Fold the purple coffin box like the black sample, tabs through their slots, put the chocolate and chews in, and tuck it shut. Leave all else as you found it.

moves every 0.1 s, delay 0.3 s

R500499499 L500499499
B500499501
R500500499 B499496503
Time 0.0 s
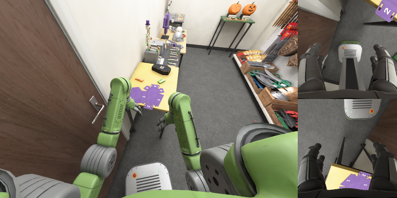C552 R536652315500600500401500483126t518426647i518574647m482574647r482426647e552618244 L471646332500600500598500517126t518574647i518426647m482426647r482574647e458611261

B498493506
B498489509
B497485511
B496481514
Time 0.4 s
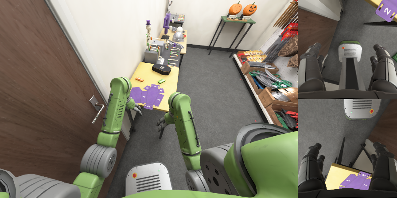C552 R537652315500600500401500483126t518426647i518574647m482574647r482426647e552618244 L471646332500600500598500517126t518574647i518426647m482426647r482574647e459610261

B496478517
B495474520
B494470523
B494467526
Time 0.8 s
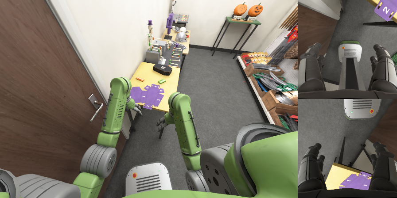C552 R537652315500600500401500483126t518426647i518574647m482574647r482426647e552618244 L471646332500600500598500517126t518574647i518426647m482426647r482574647e458610261

B494464528
B493461530
B492458533
B492456535
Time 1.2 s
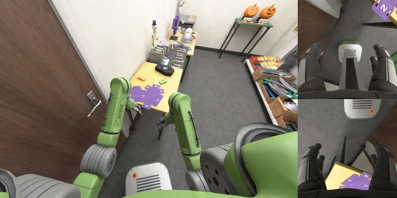C552 R537652315500600500401500483126t518426647i518574647m482574647r482426647e551618244 L471646332500600500598500517126t518574647i518426647m482426647r482574647e457610262

B492452537
B491449539
B491447541
B491445543
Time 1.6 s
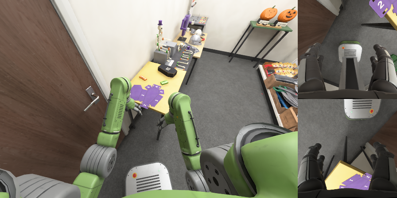C552 R537652315500600500401500483126t518426647i518574647m482574647r482426647e550618244 L471646332500600500598500517126t518574647i518426647m482426647r482574647e456610262

B490442545
B489440547
B490438548
B490436549
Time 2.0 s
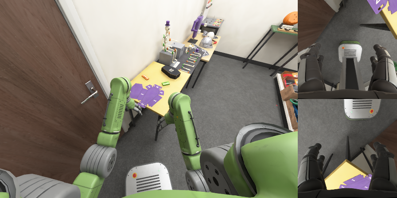C552 R536652315500600500401500483126t518426647i518574647m482574647r482426647e549618244 L471646332500600500598500517126t518574647i518426647m482426647r482574647e456610262

B489435550
B489434552
B489432553
B489431553
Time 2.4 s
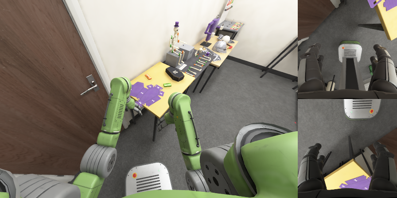C552 R536652315500600500401500483126t518426647i518574647m482574647r482426647e549618244 L471645332500600500598500517126t518574647i518426647m482426647r482574647e456610263

B489431553
B489430554
B489429555
B489430555
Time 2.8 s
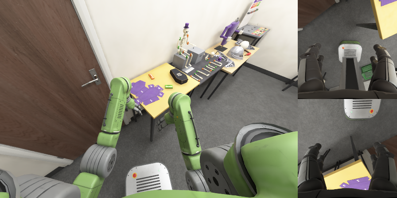C552 R536652315500600500401500483126t518426647i518574647m482574647r482426647e549618244 L471645332500600500598500517126t518574647i518426647m482426647r482574647e455611263

B489430554
B489430554
B489431554
B489432554
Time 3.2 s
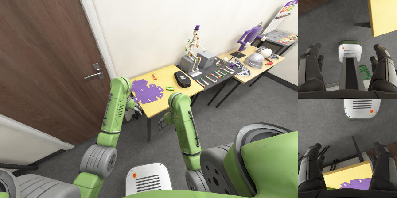C552 R536653315500600500401500483126t518426647i518574647m482574647r482426647e548618244 L471645332500600500598500517126t518574647i518426647m482426647r482574647e455611263

B489432553
B489432552
B489434551
B489435550
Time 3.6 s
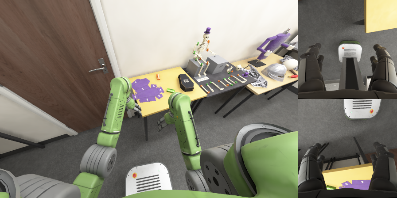C552 R536653315500600500401500483126t518426647i518574647m482574647r482426647e549618244 L471645332500600500598500517126t518574647i518426647m482426647r482574647e455611263

B489437549
B490439547
B490441546
B490443544
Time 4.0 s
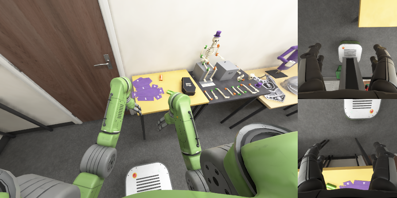C552 R536653315500600500401500483126t518426647i518574647m482574647r482426647e549618244 L471645332500600500598500517126t518574647i518426647m482426647r482574647e455611262

B491446542
L499500499 B491448541
B491450539
B492453537
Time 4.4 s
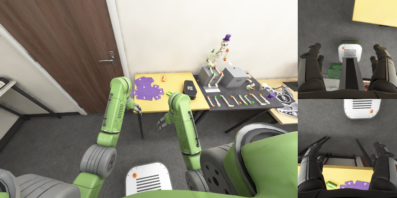C552 R536653315500600500401500483126t518426647i518574647m482574647r482426647e549618244 L471646332500600500598500517126t518574647i518426647m482426647r482574647e455610262

B492456534
B493459531
B493462529
B494466527
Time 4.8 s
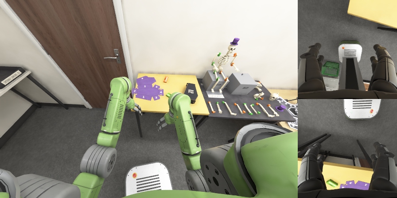C552 R536653315500600500401500483126t518426647i518574647m482574647r482426647e549618244 L470646332500600500598500517126t518574647i518426647m482426647r482574647e456611262

B494469524
B495472522
B495476519
B496480516
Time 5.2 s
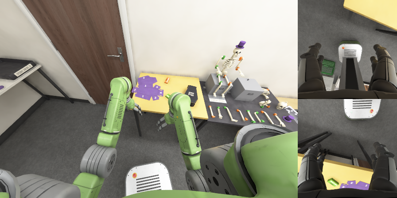C552 R536653315500600500401500483126t518426647i518574647m482574647r482426647e550618244 L470646332500600500598500517126t518574647i518426647m482426647r482574647e456611262

B496483513
B497486511
B498490508
B499494505
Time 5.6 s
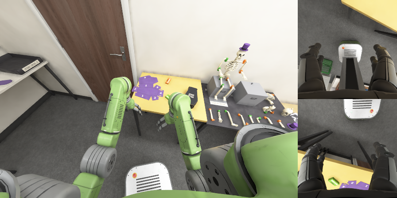C552 R536653315500600500401500483126t518426647i518574647m482574647r482426647e551618244 L470646332500600500598500517126t518574647i518426647m482426647r482574647e458611261

hold
hold
hold
R516501512505498491500 L481498514507497507500t500497501i500504502m500504502r500496502
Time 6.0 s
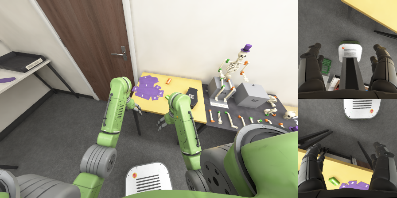C552 R536653315500600500401500483126t518426647i518574647m482574647r482426647e551618244 L470646332500600500598500517126t518574647i518426647m482426647r482574647e457611261

R536502527510495481500 L462495530514493515500t500491503i500514504m500514504r500486504
R550497541515493473500 L446487543522489521500t500497501i500503501m500503501r500497501
R557488551518492467500 L435477550528487524500t500488503i500518504m500518504r500482504
R555475556519491464500e498512510 L430464549532487525500t500503498i500495497m500495497r500505497e497519508
